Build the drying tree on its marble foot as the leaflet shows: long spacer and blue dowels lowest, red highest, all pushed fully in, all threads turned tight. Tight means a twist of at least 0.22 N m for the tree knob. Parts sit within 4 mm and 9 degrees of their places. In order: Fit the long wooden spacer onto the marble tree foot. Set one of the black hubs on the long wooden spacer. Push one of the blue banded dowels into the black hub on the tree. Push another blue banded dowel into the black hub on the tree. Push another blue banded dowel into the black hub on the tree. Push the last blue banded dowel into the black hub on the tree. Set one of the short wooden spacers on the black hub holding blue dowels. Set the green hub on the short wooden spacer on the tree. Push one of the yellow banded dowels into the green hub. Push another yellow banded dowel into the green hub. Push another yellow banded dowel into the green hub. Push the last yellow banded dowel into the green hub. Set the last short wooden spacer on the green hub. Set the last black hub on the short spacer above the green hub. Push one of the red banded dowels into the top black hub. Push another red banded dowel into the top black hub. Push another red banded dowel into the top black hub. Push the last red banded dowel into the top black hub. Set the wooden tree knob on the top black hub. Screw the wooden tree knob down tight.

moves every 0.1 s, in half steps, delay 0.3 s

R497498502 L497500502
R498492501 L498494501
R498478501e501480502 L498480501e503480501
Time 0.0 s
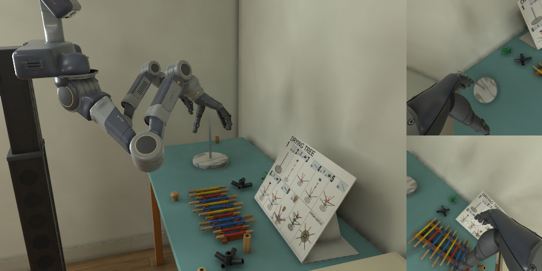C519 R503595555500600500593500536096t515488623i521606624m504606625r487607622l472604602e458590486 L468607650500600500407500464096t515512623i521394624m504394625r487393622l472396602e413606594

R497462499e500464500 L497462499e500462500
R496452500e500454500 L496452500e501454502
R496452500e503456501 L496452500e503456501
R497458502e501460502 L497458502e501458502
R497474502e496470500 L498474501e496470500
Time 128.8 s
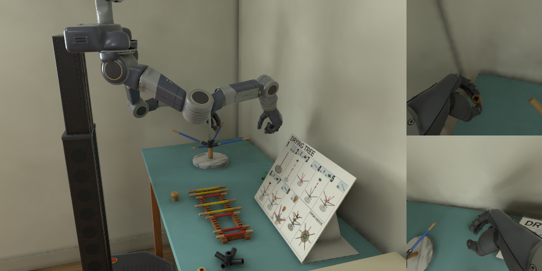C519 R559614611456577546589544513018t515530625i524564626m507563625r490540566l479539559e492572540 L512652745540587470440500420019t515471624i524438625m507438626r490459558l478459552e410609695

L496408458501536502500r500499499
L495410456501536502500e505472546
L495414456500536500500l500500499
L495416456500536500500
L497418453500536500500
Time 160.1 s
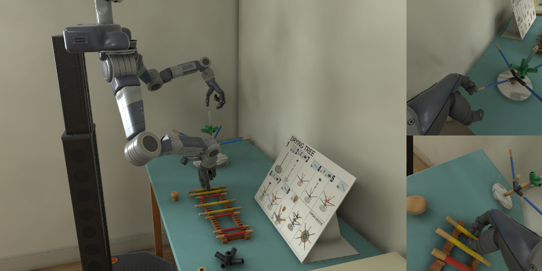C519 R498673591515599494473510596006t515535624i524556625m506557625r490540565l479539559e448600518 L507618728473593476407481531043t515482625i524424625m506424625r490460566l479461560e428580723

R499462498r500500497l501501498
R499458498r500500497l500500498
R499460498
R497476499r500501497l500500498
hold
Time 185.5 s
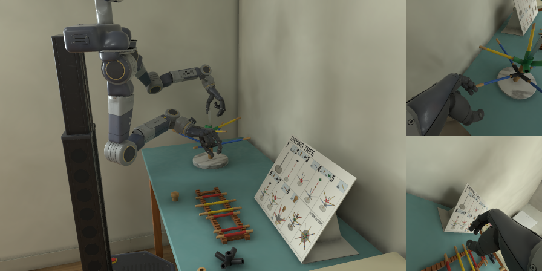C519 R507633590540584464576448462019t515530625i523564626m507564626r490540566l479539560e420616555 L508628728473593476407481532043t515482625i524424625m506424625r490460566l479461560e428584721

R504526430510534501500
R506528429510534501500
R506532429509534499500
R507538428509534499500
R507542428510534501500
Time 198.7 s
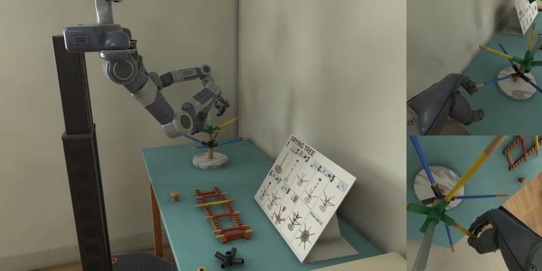C519 R480628664446546571492581442005t515537624i524557626m506557626r489542556l478542551e471598577 L508628728473593476407481532043t515482625i524424625m506424625r490460566l479461560e428584721

R505502501
R502500499
hold
hold
Rt502507498i499496499
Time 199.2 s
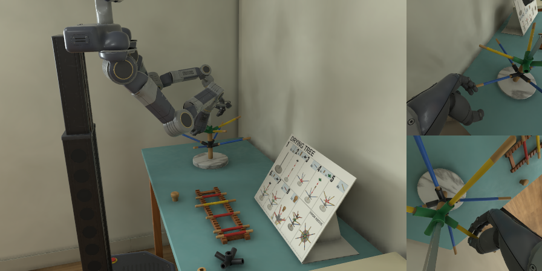C519 R483629664446546571493581442005t515537624i524557625m506557626r489542556l478542551e472597579 L507628728473593476407481532043t515482625i524424625m506424625r490460566l479461560e428584721

Rt501502499i500499499m500499499
Rt500499500i500501500m500501500
Rt500498500i500502500m500502500
Rt500497500i500504500m500504500
Rt500496500i500504500m500505500
Ri500505500r500500503l501498502
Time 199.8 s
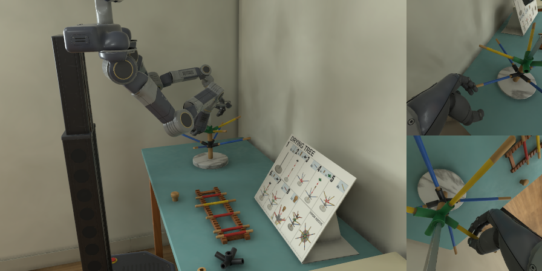C519 R483629665447546571493581442007t514535624i524557625m506558626r489542556l478542551e472597579 L508628728473593476407481532043t515482625i524424625m506424625r490460566l479461560e428584721

Rt501498500i500503500r500499504l500499503
R499496494t501499500r500500505l501498506
R503484475502498499500r500500504
R510472454503494498500r500500503l500500503
R516476446506484494500r500500502l500500502
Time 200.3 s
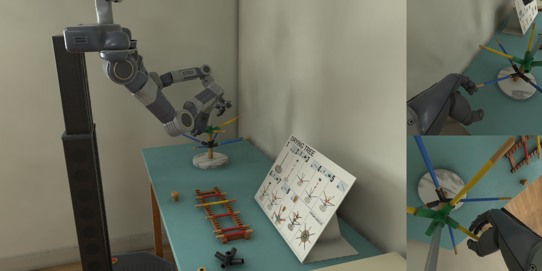C519 R483629665447546571493581442017t515531624i524563625m506563626r490542559l478540554e472597578 L508628728473593476407481532043t515482625i524424625m506424625r490460566l479461560e428584721

R521488445510474489500r500500502l500500502
R525500449512470488500
R526508454511470487500r500499501e513494471
R524512455512468486500r500499501
R522512456513468487500
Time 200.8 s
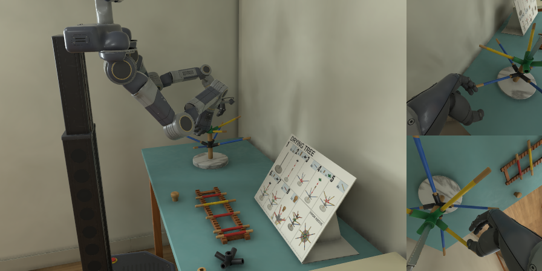C519 R487625652440545566506585447017t515531624i524564625m506563626r490542564l478539559e473598572 L508628728473593476407481532043t515482625i524424625m506424625r490460566l479461560e428584721

R522514459513470487500r500499501
R522514459512470486500
R519512458512470486500
R516510460512470486500
R514510461512468486500
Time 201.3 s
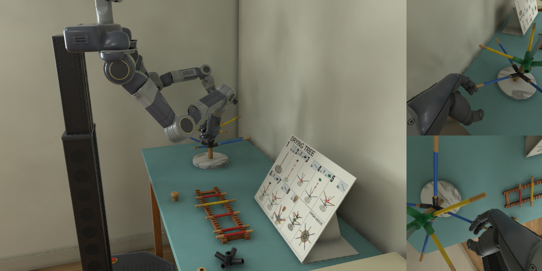C519 R493628642429546553528588461017t515531624i524564625m506563626r490541565l478539559e475598565 L508628728473593476407481532043t515482625i524424625m506424625r490460566l479461560e428584721

R514510461512468486500
R513508459513470487500
R511508460513470487500
R509508462512470486500
R507506461512470486500
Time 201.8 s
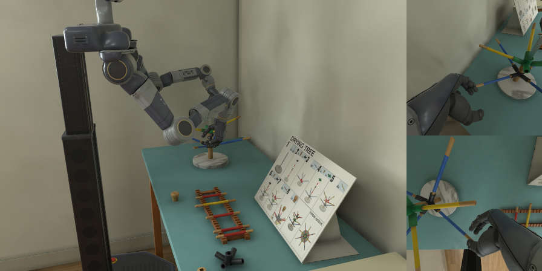C519 R498632631422551537548586482017t515531624i524564625m506563626r490540566l478539559e474599558 L508628728473593476407481532043t515482625i524424625m506424625r490460566l479461560e428584721

R506504459512470488500e498500473
R504504460512468488500e498498473
R505504462513468487500e494500475
R504506460513470487500
R502504461513470487500
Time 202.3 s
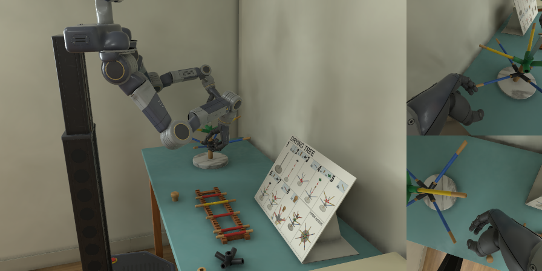C519 R501634620420557521559580508017t515531624i524564625m506563626r490540566l478539559e472600551 L508628728473593476407481532043t515482625i524424625m506424625r490460566l479461560e428584721

R502504461513470487500
R500504462513470487500
R499504461513468487500
R499504461512468486500
R499504461512470486500
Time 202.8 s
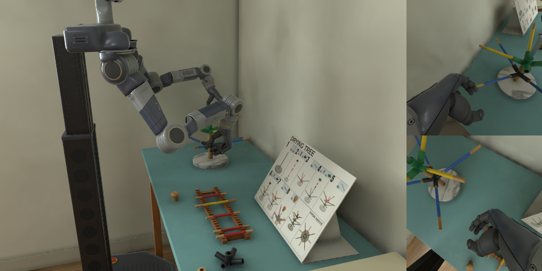C519 R503636608425566504562569538017t515531624i524564625m506563626r490540566l478539559e469601544 L508628728473593476407481532043t515482625i524424625m506424625r490460566l479461560e428584721

R499504461512470488500
R499506461512468488500
R499506461512468488500
R498506462513470487500
R498508462513470487500e487500478
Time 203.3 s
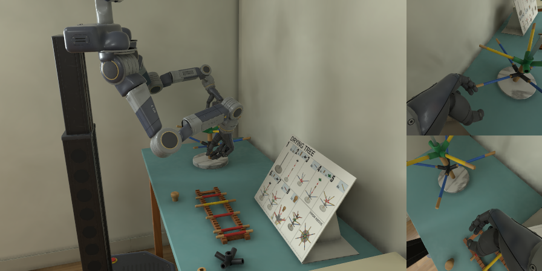C519 R503638597434575491555556563017t515531624i524564625m506563626r490540566l478539559e464603539 L508628728473593476407481532043t515482625i524424625m506424625r490460566l479461560e428584721

R499510461512468488500
R501510460512468488500
R499512461513470487500
R498512462513470487500
R499514461511468487500
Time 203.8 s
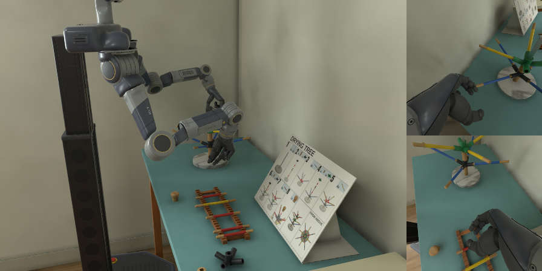C519 R504640586447583483538541583017t515531624i524564625m506563626r490540566l478539559e460603533 L508628728473593476407481532043t515482625i524424625m506424625r490460566l479461560e428584721

R499516461511468487500
R499518461512468488500
R501520460513470487500
R501522460513470487500
R499524461512468488500
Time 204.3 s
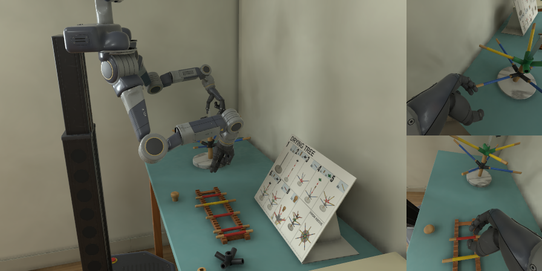C519 R505645576464591480516528595017t515531624i524564625m506563626r490540566l478539559e454604530 L508628728473593476407481532043t515482625i524424625m506424625r490460566l479461560e428584721

R500526462511468487500
R500530462512470486500
R501536467513470487500
R500542477510474489500
R500544484506480491500
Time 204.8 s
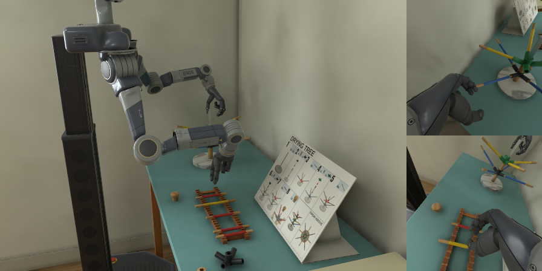C519 R506652566481597482490516598017t515531624i524564625m506563626r490540566l478539559e450605527 L508628728473593476407481532043t515482625i524424625m506424625r490460566l479461560e428584721

R499528494504488495500
R499508498
R497500499
hold
hold
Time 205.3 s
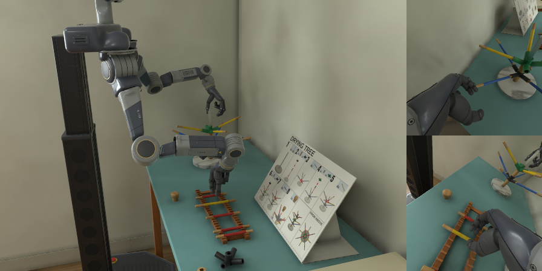C519 R507661561491599487473510596017t515531624i524564625m506563626r490540566l478539559e449605526 L508628728473593476407481532043t515482625i524424625m506424625r490460566l479461560e428584721

hold
R500518500e503496498
R498536501499500498500e503498501
R497540499
R497536499
R497528499
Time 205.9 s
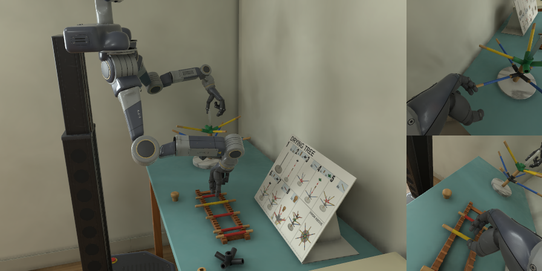C519 R507663561491599487473510596017t515531624i524564625m506563626r490540566l478539559e449605526 L508628728473593476407481532043t515482625i524424625m506424625r490460566l479461560e428584721

R497522499
hold
hold
R499500498
hold
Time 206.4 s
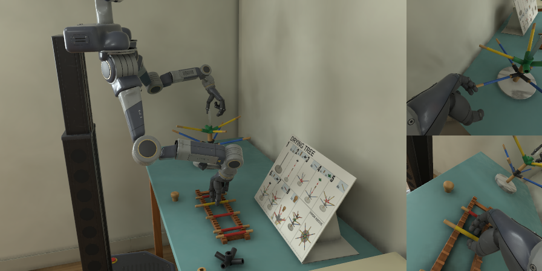C519 R507672562491599486473511596017t515531624i524564625m506563626r490540566l478539559e449605528 L508628728473593476407481532043t515482625i524424625m506424625r490460566l479461560e428584721

Rt500503500i500496500m500495499
Rt500504500i500495500m500494499
Rt500504500i500495500m500494500
Rt500504500i500495500m500495500
Rt500504500i500495500m501500500
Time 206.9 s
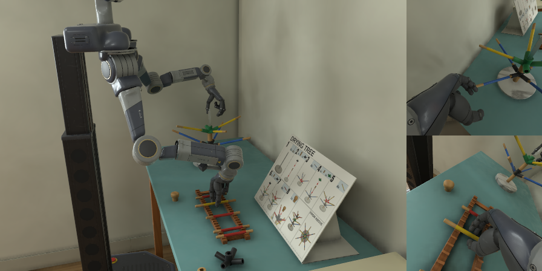C519 R507673561491599486473511596016t515531624i524563625m506562626r490540566l478539559e449605528 L508628728473593476407481532043t515482625i524424625m506424625r490460566l479461560e428584721

Rt500499500m500501499
Rt500504499i499498499m500497499
Rt501508497i499496498m499494498r500500497l501500498
R497498499t501510497
R499490498t501510497i499495498m499495498r500500497l501501497
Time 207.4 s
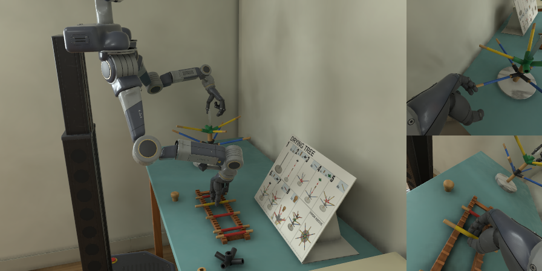C519 R507673562491599486473511596008t515535625i524557626m507558625r490540566l478539559e449605528 L508628728473593476407481532043t515482625i524424625m506424625r490460566l479461560e428584721

R499482498r500500497
R499470498m500495498l501500498
R497460499r500500497l500500498
R498456501
R499460498r500501497l500500498
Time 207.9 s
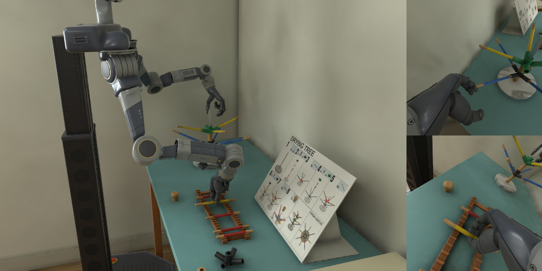C519 R507671561491599486473511596006t515536624i524556625m506556625r490540562l479540556e449605528 L508628728473593476407481532043t515482625i524424625m506424625r490460566l479461560e428584721

R499476498
Rr500501498l500501498
hold
hold
R491476524501496497500r500501499l500501499
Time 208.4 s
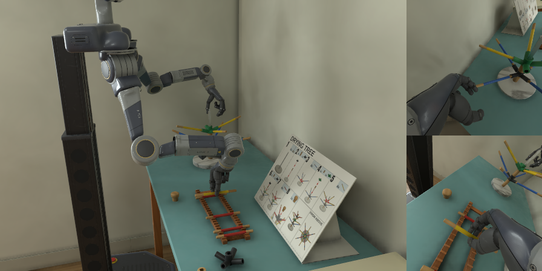C519 R507661561492599486474511596006t515535624i524556625m506556625r490540559l479540553e448605526 L508628728473593476407481532043t515482625i524424625m506424625r490460566l479461560e428584721

R482454551500492493500
R474448572498486489500e494508509
R469452584498480485500t500510497r500501499e500506512
R470454589499478482500e505506516
R470454589500476481500e512502516
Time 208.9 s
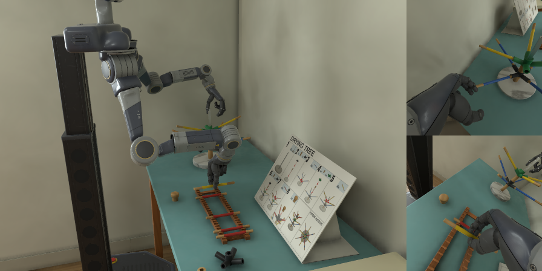C519 R505655569496599486470512595006t515535624i524556625m506556625r490542557l478542551e448606527 L508628728473593476407481532043t515482625i524424625m506424625r490460566l479461560e428584721

R470454589499474479500
R471454588499472479500
R473454587499472479500
R472454585499472479500
R474454584498472478500
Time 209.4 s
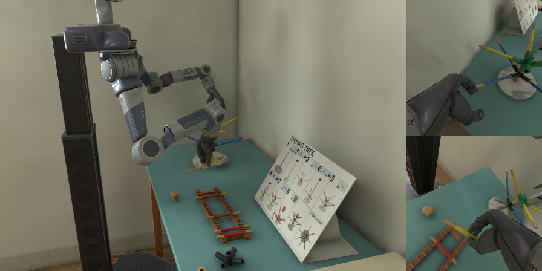C519 R498642593517598486452521585006t515536624i524556625m506556625r490543556l478542551e449607531 L508628728473593476407481532043t515482625i524424625m506424625r490460566l479461560e428584721

R475454583498472478500
R477456582501472478500
R477456582501472478500
R480456582499472479500
R480460582498470478500
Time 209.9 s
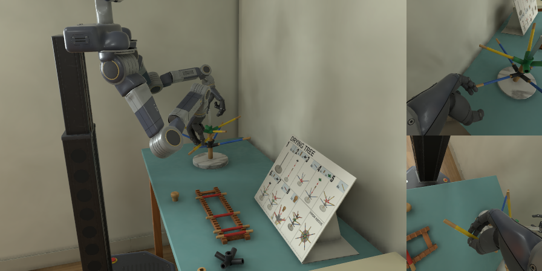C519 R492630617539592491437534569006t515536624i524556625m506556625r490543556l478542551e465602539 L508628728473593476407481532043t515482625i524424625m506424625r490460566l479461560e428584721

R483462583500470477500
R484464585501472478500e547452577
R485468587499472479500
R484474589498472478500
R486478593500470477500
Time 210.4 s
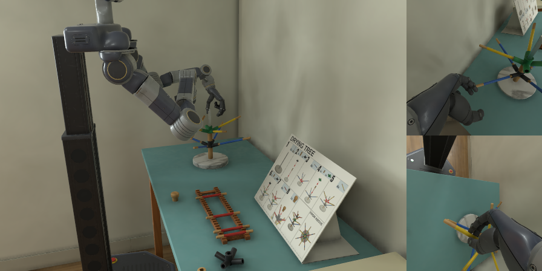C519 R488618641558581503429549550006t515536624i524556625m506556625r490543556l478542551e481592557 L508628728473593476407481532043t515482625i524424625m506424625r490460566l479461560e428584721

R490484595501470478500
R493494596499472479500
R495502596499472479500
R497510595499474479500
R499518594499474479500
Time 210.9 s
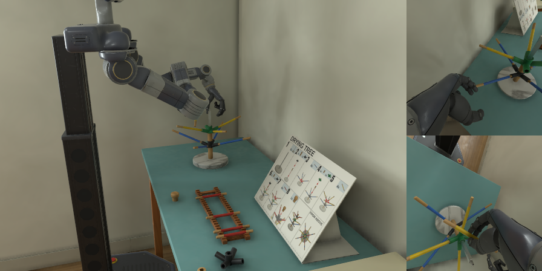C519 R485612665570570518429563532006t515536624i524556625m506556625r490543556l478542551e487580580 L508628728473593476407481532043t515482625i524424625m506424625r490460566l479461560e428584721

R502524592500476481500
R505528586500478484500
R507534569499480487500
R507538550500484488500
R509536518502490492500
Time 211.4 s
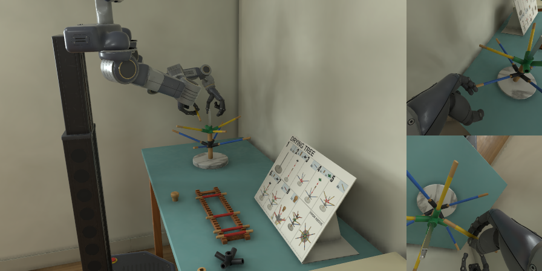C519 R485616696575555535437577513006t515536624i524556625m506556625r490543556l478542551e480572602 L508628728473593476407481532043t515482625i524424625m506424625r490460566l479461560e428584721

R509532495e501508495
R506520487500498500500
hold
hold
R498500497
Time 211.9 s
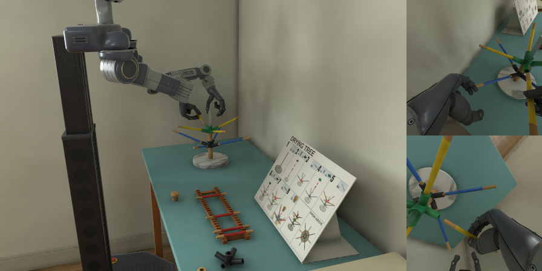C519 R487625705576550543442582507006t515536624i524556625m506556625r490543556l478542551e474571609 L508628728473593476407481532043t515482625i524424625m506424625r490460566l479461560e428584721

Rt501509497i499496499m500494497
hold
hold
hold
hold
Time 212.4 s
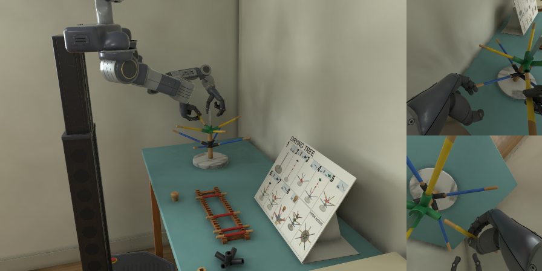C519 R487625704575550543442581506006t515536624i524556625m507556625r490543556l478542551e474571609 L508628728473593476407481532043t515482625i524424625m506424625r490460566l479461560e428584721

R498498497
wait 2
R499498491499502498500
R502498487497504499500
hold
R501498495
hold
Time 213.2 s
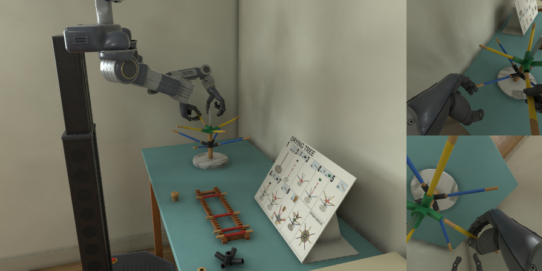C519 R488625703576550542443582506006t515535624i523556626m507556625r490543556l478542551e474571608 L508628728473593476407481532043t515482625i524424625m506424625r490460566l479461560e428584721

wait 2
R500500496497500499500
R503500493
R502500492
R500500493
R500502493
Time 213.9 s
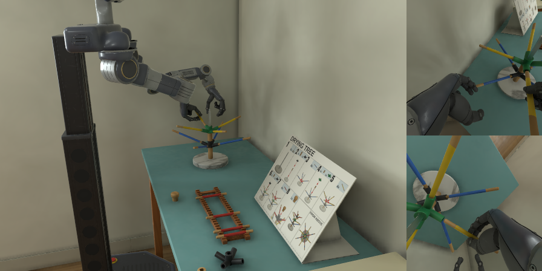C519 R488625702576551541442582506006t515535624i523556626m507556625r490543556l478542551e475571608 L508628728473593476407481532043t515482625i524424625m506424625r490460566l479461560e428584721

R500500493
hold
hold
hold
hold
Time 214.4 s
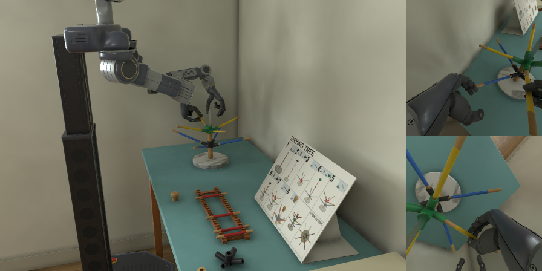C519 R489626701576551540443582505006t515535624i523556626m507556625r490543556l478542551e475572607 L508628728473593476407481532043t515482625i524424625m506424625r490460566l479461560e428584721

hold
R500500496
R500502493
R502504487
R502504485
R504506484499500498500
R504506484
R505506485497500499500
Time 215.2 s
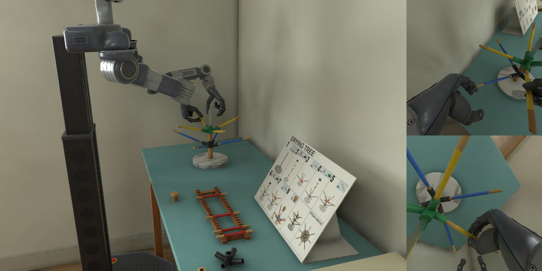C519 R489627700576551540443582505006t515535624i523556626m507556625r490543556l478542551e476572606 L508628728473593476407481532043t515482625i524424625m506424625r490460566l479461560e428584721

R505506485
R503504486
R503502486
R501502490
hold
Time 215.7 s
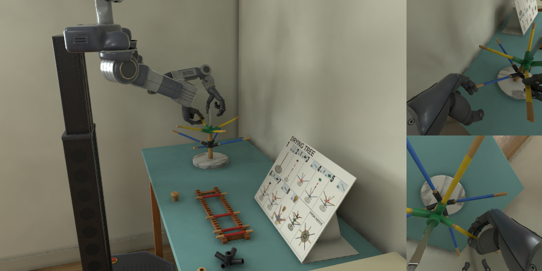C519 R491628697576551539443582504006t515535624i523556626m507556625r490543556l478542551e477574603 L508628728473593476407481532043t515482625i524424625m506424625r490460566l479461560e428584721

hold
hold
Rt501505499i500498499m499497499
Rt501500500i500501500m500499500
Rt500499500i500502500m500502500
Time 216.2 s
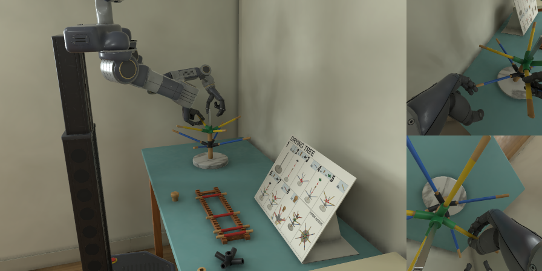C519 R492629695576551540443582504006t515535624i523556626m507556625r490543556l478542551e478574602 L508628728473593476407481532043t515482625i524424625m506424625r490460566l479461560e428584721

Rt500498500i500503500m501503500
Rt500497500i500504500m500504500
Rt500496500i500504500m500504500
Rt500498500i500504500m500504500r500499502l500499501
Rm500503500r500499504l501498503
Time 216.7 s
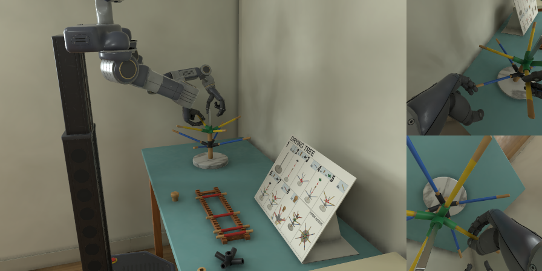C519 R492629695576551539443582504010t515533624i524559625m507558625r490543556l478542551e478574602 L508628728473593476407481532043t515482625i524424625m506424625r490460566l479461560e428584721

Rl501498506
Rm499501500r500499506l500500504
R485488495l500500502
R463470490r500499505l500500502
R455458469503506501500r500500502
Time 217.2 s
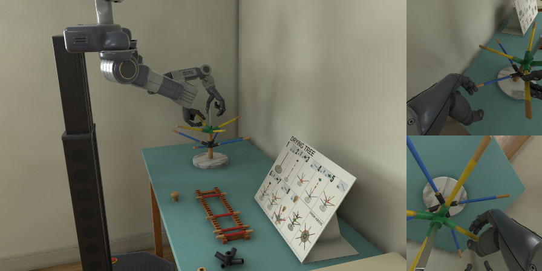C519 R492629695576551539443582504018t515530624i524563625m507563625r490541560l479540556e478574602 L508628728473593476407481532043t515482625i524424625m506424625r490460566l479461560e428584721

R468452440507518503500r500500502
R484454416510526505500l500500501
R498458405510528505500e531514432
R505464401510530505500e527514430
R508468402510530508500
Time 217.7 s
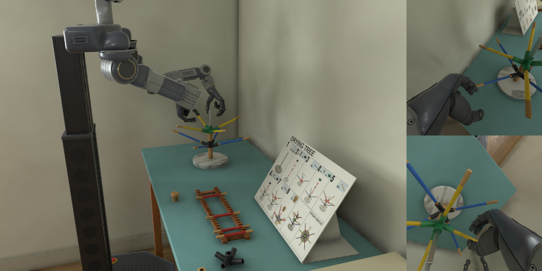C519 R484620686579551535442581511018t515530624i524563625m506563625r490540566l478540558e481575598 L507628728473593475407481532043t515482625i524424625m506424625r490460566l479461560e428584721

R510472400510532508500l501499501
R513476398510532508500
R515480397511534507500
R517482396511534507500
R518484395511534510500
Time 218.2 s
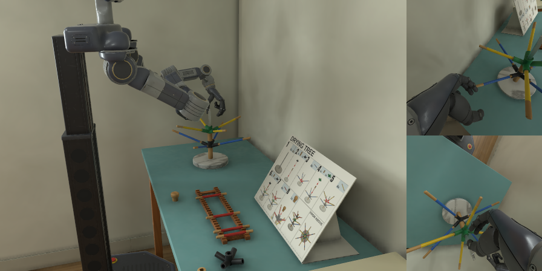C519 R486611659582554518443574535018t515530624i524563625m506563625r490540566l479539559e487581578 L508628728473593476407481532043t515482625i524424625m506424625r490460566l479461560e428584721

R519488397511534510500
R520492399511534510500
R520496399512534509500
R521498400512534509500e449526412
R521502400513534511500
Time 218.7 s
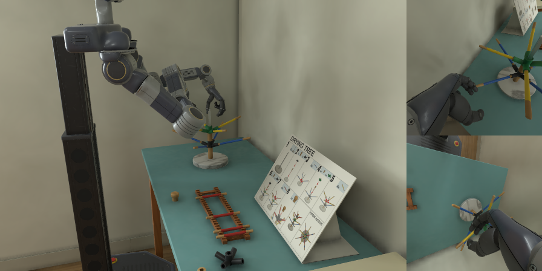C519 R492607631580560500452564559018t515530624i524563625m506563625r490540566l479539560e484589554 L508628728473593476407481532043t515482625i524424625m506424625r490460566l479461560e428584721

R522504402512534512500
R521506403512532512500
R522510405513532511500
R523512404513534511500
R523512404512534509500
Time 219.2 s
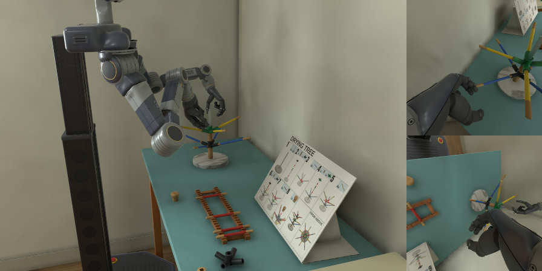C519 R497608606572568485466553578018t515530624i524563625m506563625r490540566l479539560e468597531 L508628728473593476407481532043t515482625i524424625m506424625r490460566l479461560e428584721

R523514404514532508500
R522516402515532510500
R522518402515532510500
R521520403513532511500
R521520403515532510500
